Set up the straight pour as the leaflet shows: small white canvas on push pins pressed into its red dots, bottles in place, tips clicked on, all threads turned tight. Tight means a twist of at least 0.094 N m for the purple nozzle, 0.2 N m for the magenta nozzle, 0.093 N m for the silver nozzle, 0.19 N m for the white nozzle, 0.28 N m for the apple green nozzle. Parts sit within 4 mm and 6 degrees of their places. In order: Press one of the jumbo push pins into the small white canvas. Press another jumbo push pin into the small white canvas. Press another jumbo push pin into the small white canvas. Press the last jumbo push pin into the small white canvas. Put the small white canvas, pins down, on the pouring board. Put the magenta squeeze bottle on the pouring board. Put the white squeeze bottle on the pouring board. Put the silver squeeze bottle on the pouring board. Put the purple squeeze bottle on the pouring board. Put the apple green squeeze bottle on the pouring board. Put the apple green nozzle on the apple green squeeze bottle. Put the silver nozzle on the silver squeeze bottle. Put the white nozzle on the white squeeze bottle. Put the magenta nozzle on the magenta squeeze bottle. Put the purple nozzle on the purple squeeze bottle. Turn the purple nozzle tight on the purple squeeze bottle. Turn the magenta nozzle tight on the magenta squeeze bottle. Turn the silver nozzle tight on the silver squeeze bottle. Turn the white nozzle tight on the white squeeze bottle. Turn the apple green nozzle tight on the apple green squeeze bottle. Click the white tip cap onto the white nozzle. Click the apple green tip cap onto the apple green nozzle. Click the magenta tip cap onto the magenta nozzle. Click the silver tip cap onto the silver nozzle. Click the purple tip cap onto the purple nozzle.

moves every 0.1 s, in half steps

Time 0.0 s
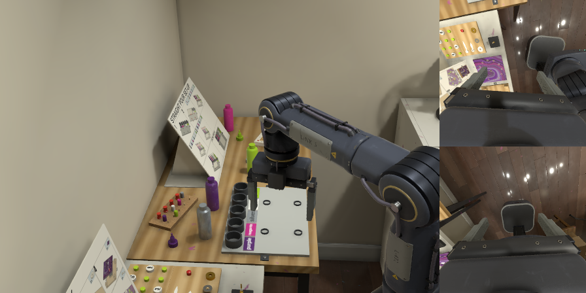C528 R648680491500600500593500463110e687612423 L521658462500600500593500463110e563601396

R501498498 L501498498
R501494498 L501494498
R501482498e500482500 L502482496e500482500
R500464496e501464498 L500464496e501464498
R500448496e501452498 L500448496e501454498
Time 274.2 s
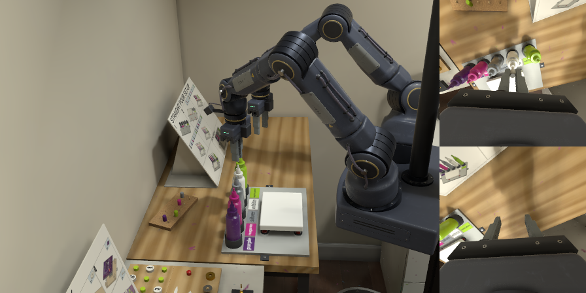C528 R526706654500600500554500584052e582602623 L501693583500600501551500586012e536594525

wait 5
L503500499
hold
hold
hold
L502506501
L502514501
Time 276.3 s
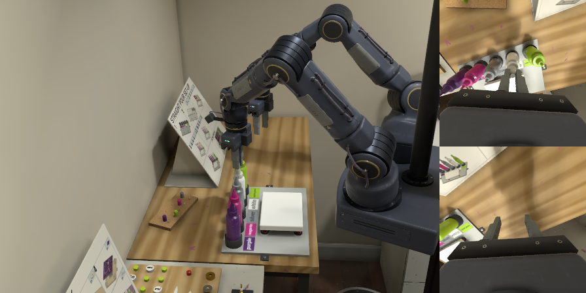C528 R526706654500600500554500584052e582602623 L501700583500600500551500586012e533596526

L503486499
L503482499
hold
hold
hold
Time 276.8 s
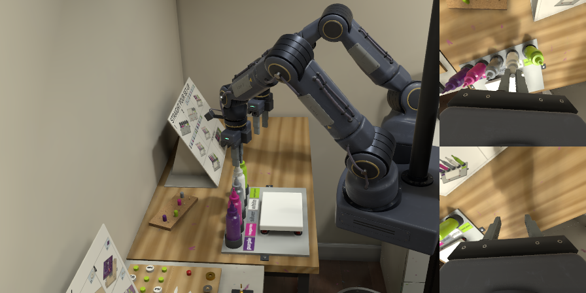C528 R526705654500600500554500584052e582602622 L501698583500600501551500586012e534595526

L502502501
L503506499
L503510499
L503508499499500502511
L502506501
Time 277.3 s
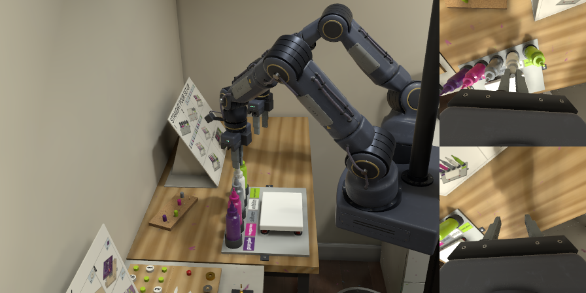C528 R526706654500600500554500584052e582602622 L501700583500600500551500586012e533596526

L502500501500500500500
L503500499
hold
hold
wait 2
L503490499
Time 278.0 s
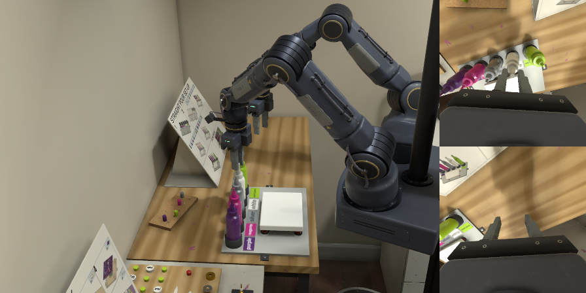C528 R526706654500600500554500584052e582602622 L501700583500600500551500586023e533596527

L502480501
L498464499500496500500
L492452498500490500500
L476454494500480500500
L458464489500472500500
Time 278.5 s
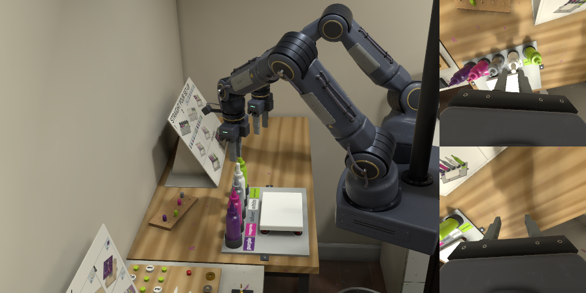C528 R526706654500600500554500584052e582602622 L499692582500600500545500589023e536594525

L439480483500466500500
L428492482500464500500
L423498482499462502500
L422500481499462502500
L423504479500460500500
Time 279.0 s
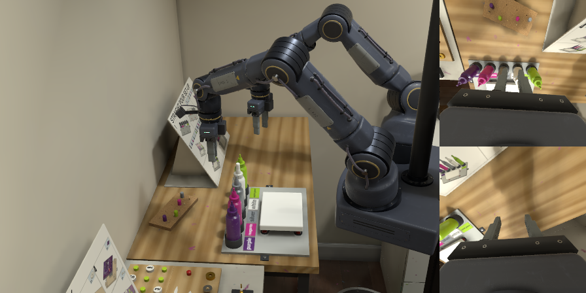C528 R526706654500600500554500584052e582602622 L480689578500600500514500599023e531598527

L424512480500462500500
L431530481499464502500
L439550486499466502500
L444572486499466502500
L448586488500466500500e449566518
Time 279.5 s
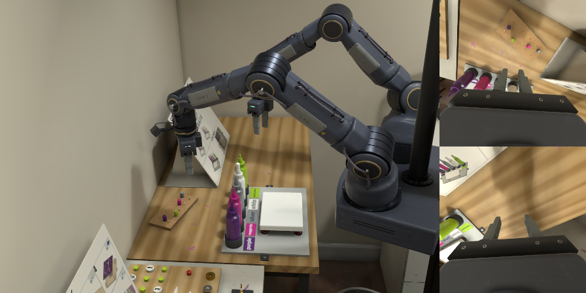C528 R526706654500600500554500584052e582602622 L464697574500600500485500599023e521608532

L450592487500468500500
L452592488501470503500
L462580491501476503500
L472566492499482502500
L486544497499488502500
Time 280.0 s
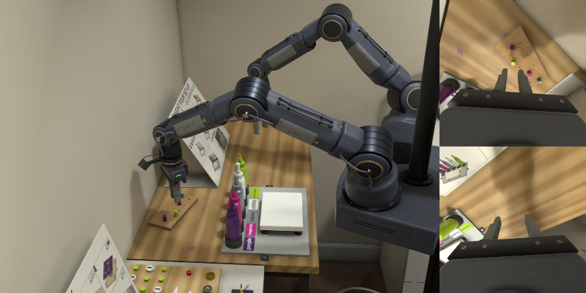C528 R526706654500600500554500584052e582602622 L451721570501600499459501591023e511625536

L496526500
hold
hold
hold
hold
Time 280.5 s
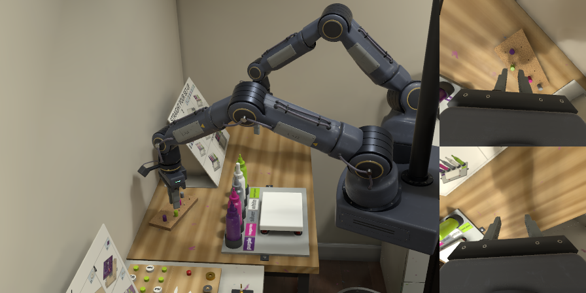C528 R526706654500600500554500584052e582602622 L450725570500600499457501590023e510627537

L503508499
L503520499503500499500
L503532499
L503534499
L504528500
